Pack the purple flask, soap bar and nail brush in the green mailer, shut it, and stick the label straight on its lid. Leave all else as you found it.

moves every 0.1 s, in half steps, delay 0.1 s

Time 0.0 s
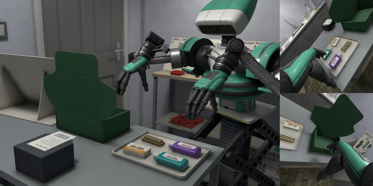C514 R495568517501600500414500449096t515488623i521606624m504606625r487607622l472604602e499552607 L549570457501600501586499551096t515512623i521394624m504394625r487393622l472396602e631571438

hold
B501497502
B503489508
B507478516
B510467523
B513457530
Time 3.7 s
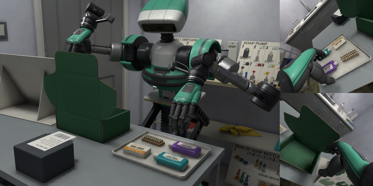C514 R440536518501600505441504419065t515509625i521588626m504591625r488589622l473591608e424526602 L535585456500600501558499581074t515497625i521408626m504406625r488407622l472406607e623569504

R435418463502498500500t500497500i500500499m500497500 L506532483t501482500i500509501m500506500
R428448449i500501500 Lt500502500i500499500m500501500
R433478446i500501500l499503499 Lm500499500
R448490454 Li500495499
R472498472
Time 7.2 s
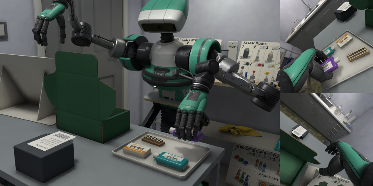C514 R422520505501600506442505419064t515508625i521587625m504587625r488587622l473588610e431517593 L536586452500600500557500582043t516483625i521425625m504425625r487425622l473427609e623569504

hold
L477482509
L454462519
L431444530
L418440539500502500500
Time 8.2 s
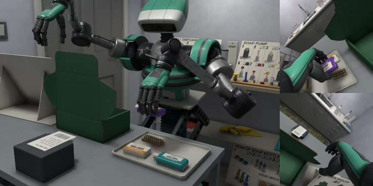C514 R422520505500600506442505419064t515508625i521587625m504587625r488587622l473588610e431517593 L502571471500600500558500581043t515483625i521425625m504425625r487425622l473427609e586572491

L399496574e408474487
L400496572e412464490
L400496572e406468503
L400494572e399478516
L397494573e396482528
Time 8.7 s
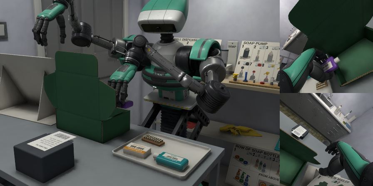C514 R422520505500600506442505419064t515508625i521587625m504587625r488587622l473588610e431517592 L476570489501600500558499581043t515483625i521425625m504425625r487425622l473427609e561564490

L398496571e399480533
L400498570t498486497e412458530
L407514566e431446522
L420532556e450444518
L451562533e480466507
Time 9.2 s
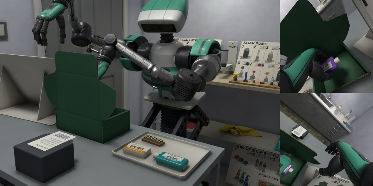C514 R422520505501600506442505419064t515508625i521587625m504587625r488587622l473588610e431517592 L451573506501600500558499581043t514484624i521425625m504425625r487425622l473427609e540554497

L479582511e502500499
L498590500e514530495
L500584498e513538499
L500562498
L500544498t500486498r501503499
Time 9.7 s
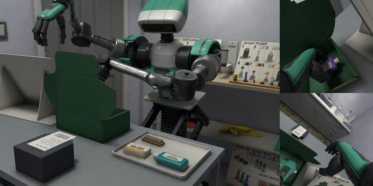C514 R422520504501600506442505419064t515508625i521587625m504587625r488587622l473588610e431517592 L448593507500600500558500581043t514484624i521425625m504425625r487424622l473427609e541558497

L502532500
L502524500
L502516500
hold
hold
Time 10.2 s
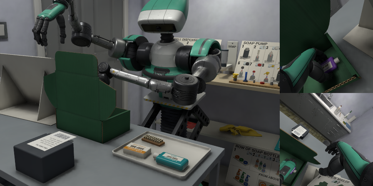C514 R422520505501600506442505419064t515508625i521587625m504587625r488587622l473588610e431517592 L448599507500600500558500581043t514484624i521426625m504425625r488425621l473427609e542561497

L500498500
Lt501489499i500506499r500501500
Lt500496500i500502500m500501500
L500496500t500501500i500499500m500499500r500499500l500499500
L500494500i500499500m500498500l500498500
Lt500501500i500498500m500498500r500498500l500497500
L500494502t500502500i500498500m500497500r500497500l500497500
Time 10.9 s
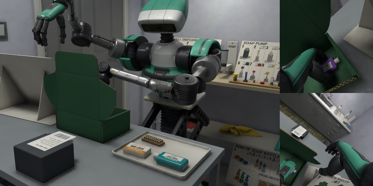C514 R422520505501600506442505419064t515508625i521587625m504587625r488587622l473588610e431517592 L448599507500600500558500581047t515486624i521424626m504423625r488424621l473426609e542561497

L501490502t500505500i500493500m500494500r500494500l500493500
L501464502t500510500i500489500m500490500r500489500l500485500
L504434501t500513500i500486500m500487500r500486500l500483498
L503404503t500509500m500490500e489454495
L511392499e492442492
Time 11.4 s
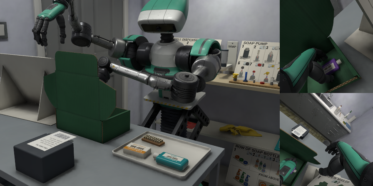C514 R422520505501600506442505419064t515508625i521587625m504587625r488587622l473588610e431517592 L448589508500600500558500581073t515498625i521410626m504410626r488409622l473408608e541555496

L536400480e522434477
L568424457l499497499e559450461
L596458437e592480453
L613490425e614508454
L619504418e629516462
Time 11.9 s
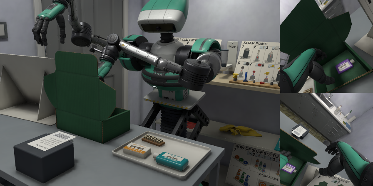C514 R422520505501600506442505419064t515508625i521587625m504587625r488587622l473588610e431517593 L463570498500600500558500581078t515500624i521407626m504407625r488407621l473405607e558547487

L620508416e634514474
L616512414e635512486
L607516409500498498500e626510498
L579526398500494498500e595516507
L548540388500492498500e557520510
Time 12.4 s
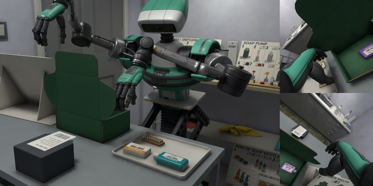C514 R422520505501600506442505419064t515508625i521587625m504587625r488587622l473588610e431517592 L492573476500600500558500582078t515500624i521407626m504407625r488407621l473405607e590550485

L520554387500492500500
L505562398500492500500
L499562428
L498556458
L498534483
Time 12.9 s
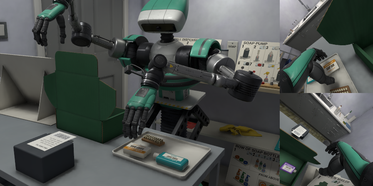C514 R422520504501600506442505419064t515508625i521587625m504587625r488587622l473588610e431517593 L497587452500600501553499585078t515500624i521407626m504407625r488407621l473405607e593556486

hold
hold
hold
L500522502t500498500i500502500m500503500r500503500l500502501
L500542502500502500500t500495500i500504500m500505500r500505500l500504502
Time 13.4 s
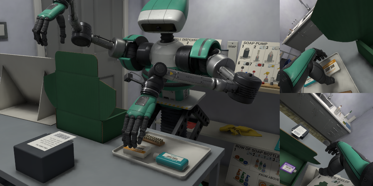C514 R422520505501600506442505419064t515508625i521587625m504587625r488587622l473588610e431517593 L497590451500600500553500585078t515500624i521407626m504407625r488407621l473405607e593557487

L500546502m500505500r500505500l500504502
L500530500t500496500i500504500m500505500r500505500l500504501
L500516500t500496500i500504500m500504500r500504500l500504501
Lt500496500i500504500m500503500l500502500
L502500500i500501500m500501500l499499499
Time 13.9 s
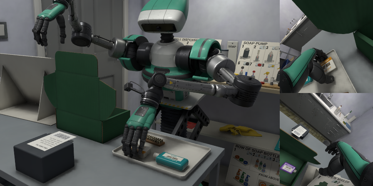C514 R422520505501600506442505419064t515508625i521587625m504587625r488587622l473588610e431517593 L497599451500600501554499584064t515493624i521414626m504414625r488414621l473415610e594559487

Lt501493500i500503500m500503500l499498499
Lt500496500i500504500m500503500r499503500l499498499
L500498502t500496500i500504500m500505500r499505500l499498499
Lt500496500i500505500m500505500r500505500l499497498
Lt500496500i500505500m500505500r500505500l499497498
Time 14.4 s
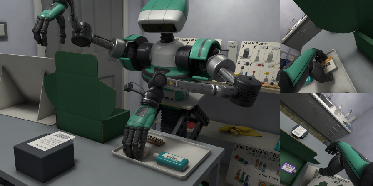C514 R422520505501600506442505419064t515508625i521587625m504587625r488587622l473588610e431517593 L497599451500600501554499584053t515487624i521419626m504419626r487419621l474418611e594559487

L500498500t500496500i500505500m500505500r500505500l499496498
Lt500501500i500505500m500502500r500505500l499496498
Lt500497500i500502500r500505500l499492498
L500498500t500490499i500503499m500501499
L500494500t501483498i500505499m500503499r500501500
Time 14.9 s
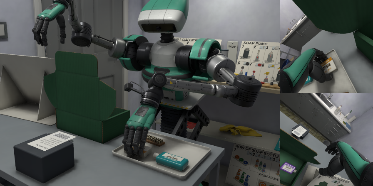C514 R422520505501600506442505419064t515508625i521587625m504587625r488587622l473588610e431517593 L497599451500600501554499584047t515486625i521424626m504423626r487425622l473414610e594559487

L500472500i500506499r500501500
L500448500t500484497i500508499m500505499e498478493
L500438502t500485497
L501444502r501503499
L500464502
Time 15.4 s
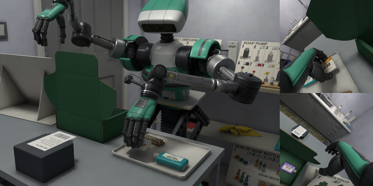C514 R422520505501600506442505419064t515508625i521587625m504587625r488587622l473588610e431517592 L497589451500600500554500584045t516483624i521423625m504423625r487424622l473410609e593555486

hold
hold
hold
L503482528500502500500
L506464559500504500500
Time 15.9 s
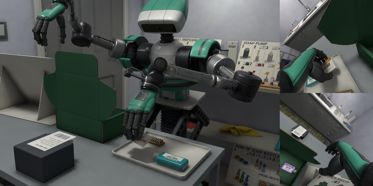C514 R422520505501600506442505419064t515508625i521587625m504587625r488587622l473588610e431517592 L497586451500600501554499584045t515483624i521423625m504423625r488427621l473410609e593554486

L505446588500506500500
L497440604500506498500
L471446608500506498500e457482491
L439462604e420484490
L413478594e392490494
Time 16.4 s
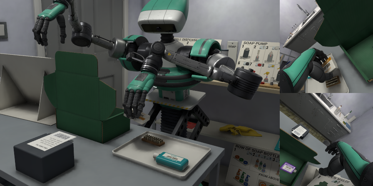C514 R422520505500600506442505419064t515508625i521587625m504587625r488587622l473588610e431517592 L493573475500600500558500582045t515483624i521423625m504423625r488427621l473410609e586551485

L397488584e378492503
L390494578e375490514
L390492578
L390492578
L395498575
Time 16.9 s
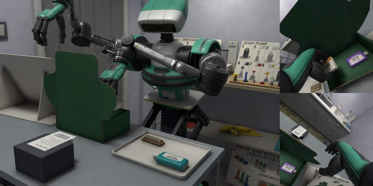C514 R422520505501600506442505419064t515508625i521587625m504587625r488587622l473588610e431517592 L466570496501600501558499582045t515483624i521423625m504423625r488427621l473410609e553548489

L408522564
L429552546e442512535
L461578523e477528517
L486586507e501538504
L500574498e511536499
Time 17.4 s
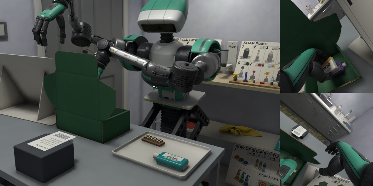C514 R422520505501600506442505419064t515508625i521587625m504587625r488587622l473588610e431517592 L448582508502600500558499582045t515483624i521423625m504423625r488427621l473410609e540552496

L500552498
L500536498
L502528499
L504522499500500500500
hold
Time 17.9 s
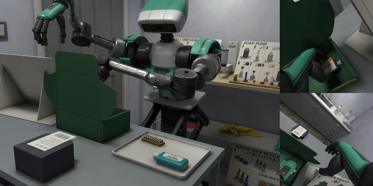C514 R422520505501600506442505419064t515508625i521587625m504587625r488587622l473588610e431517592 L448592508501600500558500581045t516483624i521423625m504423625r488427620l473410609e541556497

hold
hold
Lt499489499i499506500m500503500r500502500
L500506498t500496500i500502500m500501500r500501500
L500504498t500501500i500499500m500499500r500499500
L502502499t500501500m500499500l500499499
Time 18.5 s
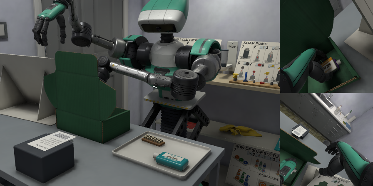C514 R422520505501600506442505419064t515508625i521587625m504587625r488587622l473588610e431517592 L448593508500600500558500581047t516485624i521423626m504423625r488424621l473410609e541556496

L502500499t500501500i500498500m500498500r500498500l500498499
L502490499t500502500i500497500m500497500r500497500l500496499
L502464500t500505500i500494500m500494500r500493500l499493498
L503434503
L510408500r500496500l500499500e497456495
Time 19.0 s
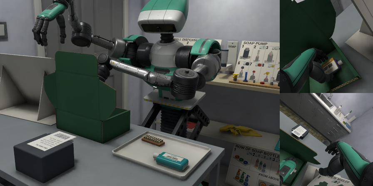C514 R422520505501600506442505419064t515508625i521587625m504587625r488587622l473588610e431517592 L448586508500600500558499582058t516490624i521417626m504417625r488417621l472406607e541554496

L523398489l500501500e509450488
L558422465t499500500l500502501e545468470
L593458441l500503501e583494455
L614486423l500503501e613510450
L619500418l500504501e626514459
